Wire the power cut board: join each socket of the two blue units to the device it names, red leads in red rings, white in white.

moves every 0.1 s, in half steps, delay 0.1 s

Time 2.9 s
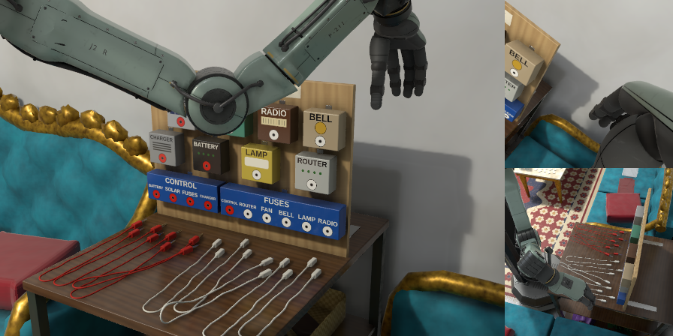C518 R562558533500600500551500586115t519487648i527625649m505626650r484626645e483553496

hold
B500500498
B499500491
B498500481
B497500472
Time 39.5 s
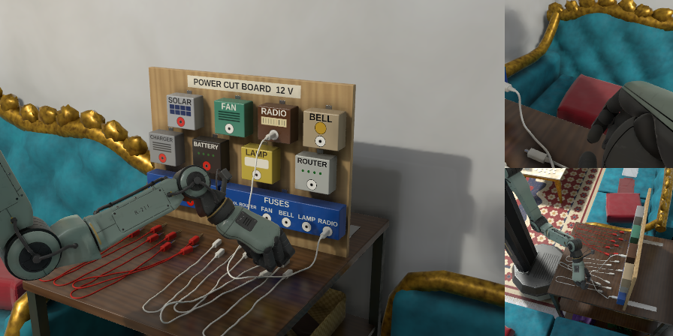C518 R509661561523592532586497448005t522539628i524574630m508552589r487548580e397622509

R526520545
hold
R498496501
hold
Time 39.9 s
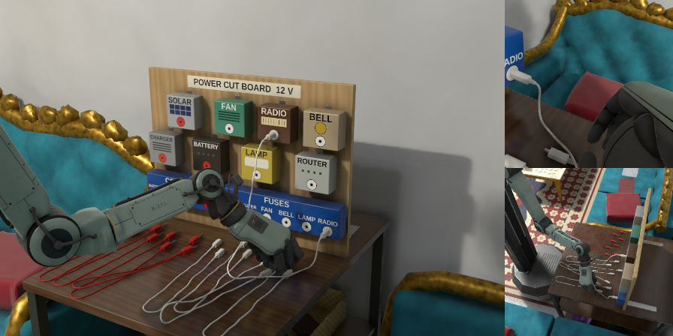C518 R513663567522593530586497449005t522539628i524574630m508552589r486548580e401619513

hold
hold
R501500502
R500500500
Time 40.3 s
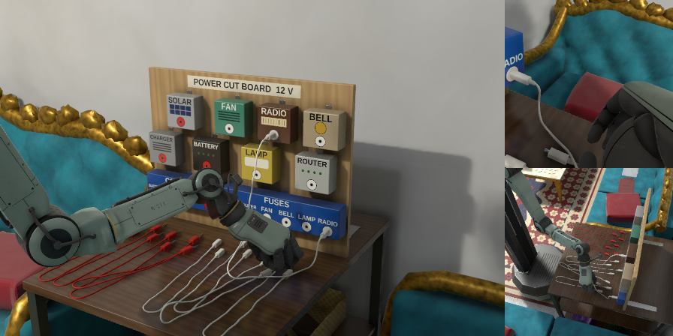C518 R513664567522593530586497449005t522539628i524574630m508552589r487548580e401619513

R500500500
hold
hold
R515508522
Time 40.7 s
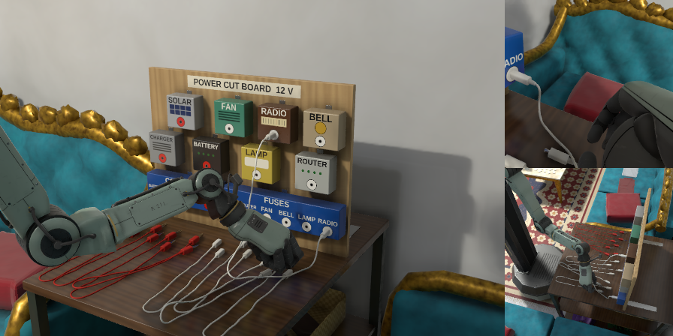C518 R513664567522593530586497449005t522539628i524574630m508552589r487548580e402619513

R527518545500502500500
R533520553
R532522549500502500500
R521526535
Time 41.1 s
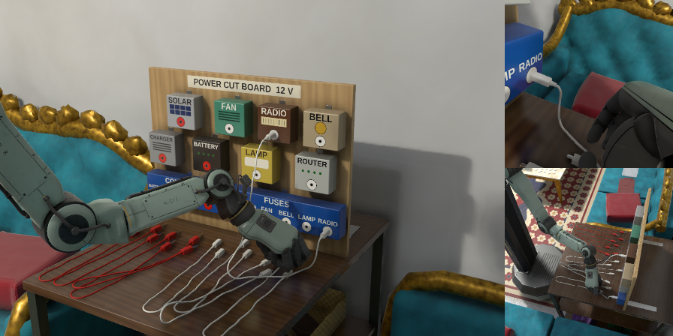C518 R520668578522593530585497448005t522539628i524574630m508552589r487548580e410613521

R511532519
R506530508
R500524500
R495516494
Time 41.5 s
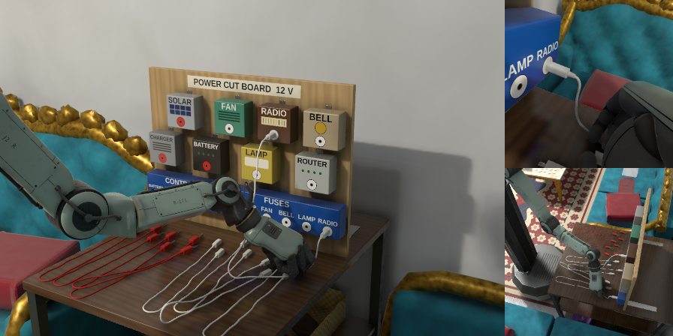C518 R521675580522593530585497448005t522539628i524574630m508552589r487548580e413611524

R491508486
R489502481
R485502478
R488502479
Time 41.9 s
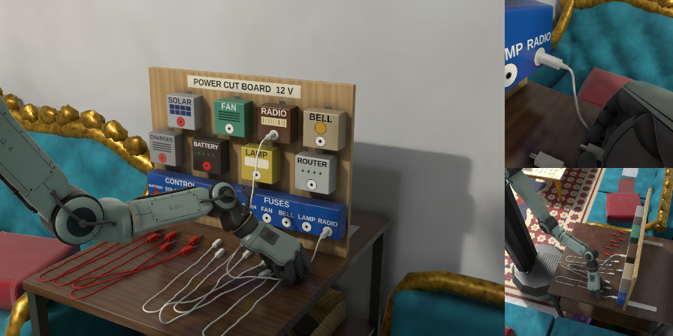C518 R519676577522593530585497448005t522539628i524574630m508552589r487548580e410614521

R489502481t500500501
R492500488
hold
hold
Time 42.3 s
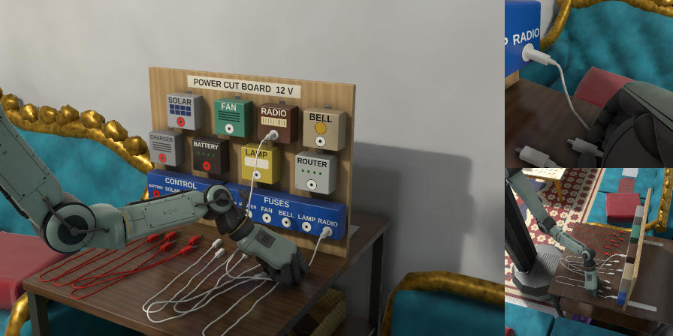C518 R517676574522593530585497448005t523539629i524574630m508552589r487548580e407615519

Rt499501500
Ri500499501
Rt499502500i500498501
Rt500505500i501495500
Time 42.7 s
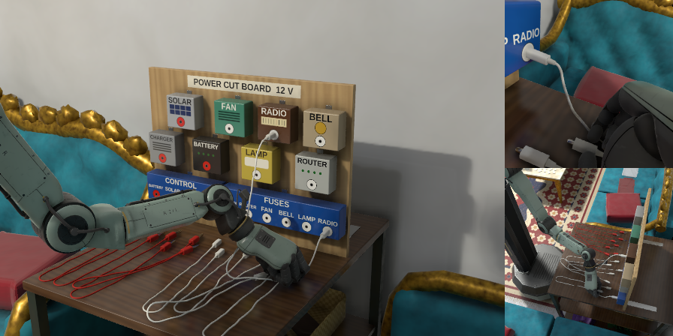C518 R517676574522593530585497448004t522540629i524573631m508552589r487548580e408615519

Ri501494500
Rt500504500i500494500
Rt501504497i501495497r500500499
Rt502513493i503487492m500500497r500500497
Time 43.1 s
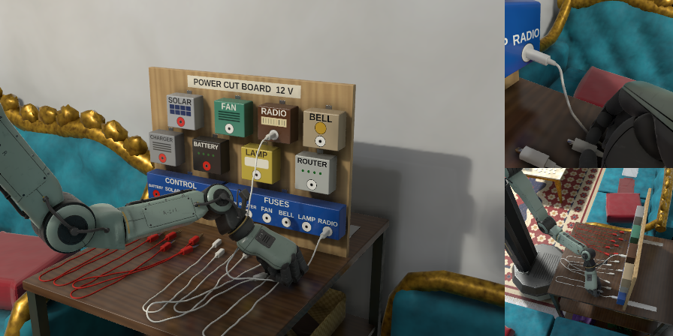C518 R517676574522593530585497448000t522543629i524569632m508552589r486548580e408615519

Rt503521488i504480487m500500496r500500496
Rt503522488i504479487
Rt502519489i502481488m500500496r500500497
R500500500t502515492i502484491m500500496r500500497
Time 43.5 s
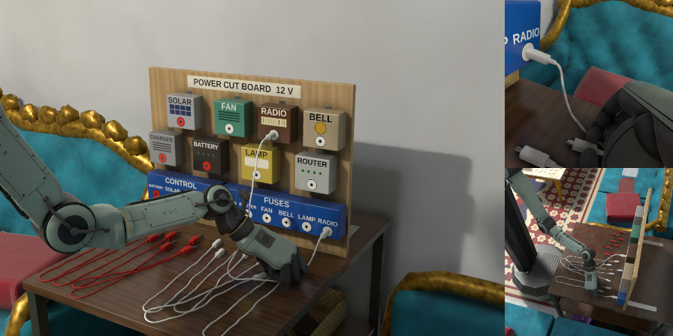C518 R517676574522593530585497448000t522544629i525569631m508553585r487548575e407615519

Rt502511494i502488493m500500496r500500497
Rt501510495i500489494m500500496r500501497
Rm500500496r500501497
Rt502510495r500501497
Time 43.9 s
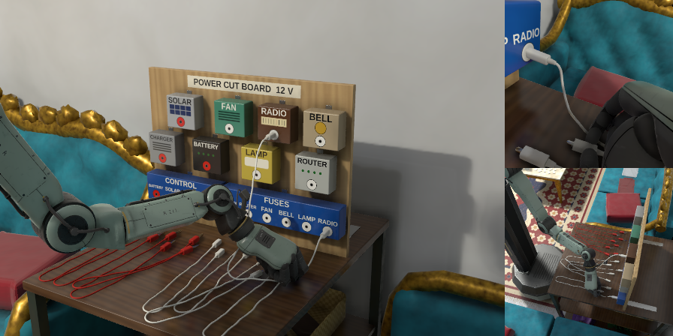C518 R517676574522593530585497448000t522544629i524569631m508553579r486549571e408615519

Rm500500497r500501497
hold
R499500498m500501498r500501498
hold
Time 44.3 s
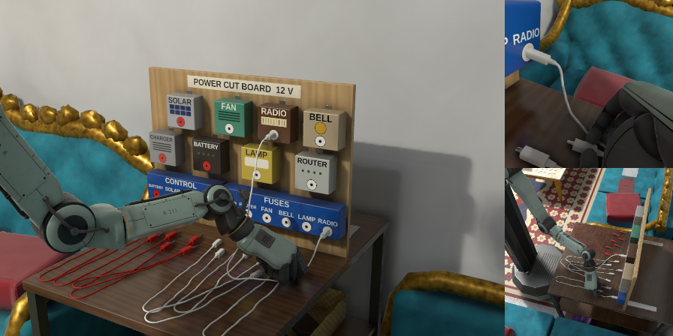C518 R517676574522593530585497448000t522543629i524569631m508553576r486550568e407615519

hold
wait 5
R499484498
R497464495
R496440497502502499500
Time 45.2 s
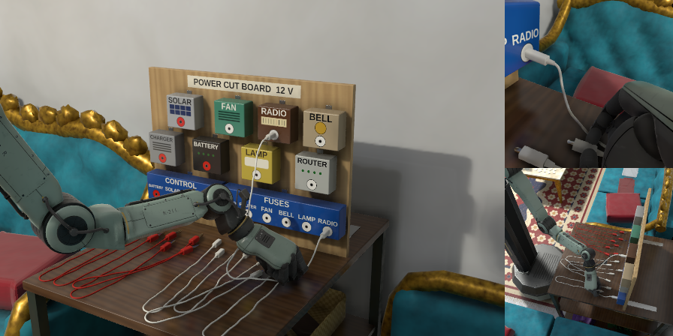C518 R517673574522593530585497448000t522543629i524569631m508554576r486551568e407616518

R498426505
R510422531502502499500t502513494i503487493r500501500
R521432554504502498500t502515492i503485491
R528468560502502499500t502514493i503486492
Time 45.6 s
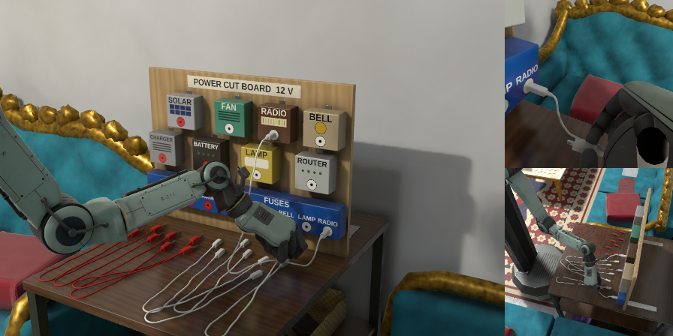C518 R518657578524592532584497446000t522544629i525569631m508554576r486551568e410613522

R526504547t502511494i501488493m500501499r500500499
R514510526
R503502507t502514493i500486492
Rt502513493i501487492
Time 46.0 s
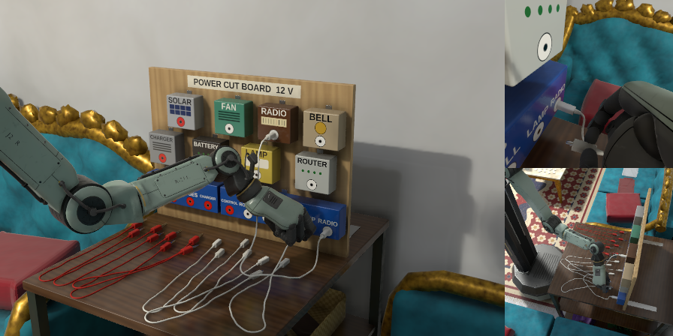C518 R522657586524592531584497446000t522544629i526568631m508555575r486552567e414609527

R500498500t501510495i500489494
Rt502510495
hold
Rr500500501
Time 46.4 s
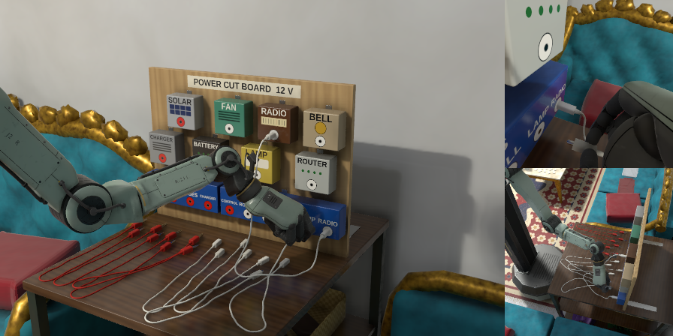C518 R522657586524592532584497446000t522543629i524568631m508555575r486552567e414609527

R501500502
R508500512501502497500
R514500526
R519502531500502500500
